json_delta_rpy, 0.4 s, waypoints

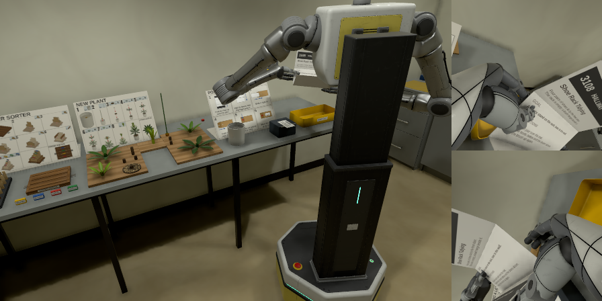R 500 -74 1046, 17 97 19, 91 -8 -41, 87, tips 10 0 134, 25 102 135, 6 103 135, -11 103 132. L 549 84 1102, -2 -98 -21, -93 -6 36, 0, tips 19 -51 131, 25 -63 133, 6 -60 129, -11 -77 131. Base. Camera -1135 553 1530, 88 -2 -47, -5 -100 -5

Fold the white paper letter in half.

{"right": {"position": {"x": 6.4, "y": -2.3, "z": 6.9}, "thumb": {"thumb_x": -0.3, "thumb_y": -0.5, "thumb_z": -0.1}, "index": {"index_x": 0.0, "index_y": -0.1, "index_z": 0.0}, "middle": {"middle_x": 0.0, "middle_y": -0.6, "middle_z": 0.0}, "ring": {"ring_x": 0.0, "ring_y": -0.2, "ring_z": 0.0}}, "left": {"position": {"x": -0.1, "y": 0.0, "z": 0.1}, "rotation": {"roll": 0.2, "pitch": -0.1, "yaw": -0.1}, "thumb": {"thumb_x": 5.6, "thumb_y": -27.8, "thumb_z": -16.5}, "index": {"index_x": -2.5, "index_y": 16.1, "index_z": -7.4}, "middle": {"middle_x": -0.5, "middle_y": 11.6, "middle_z": -7.7}, "ring": {"ring_x": 0.0, "ring_y": 0.1, "ring_z": 0.0}}}
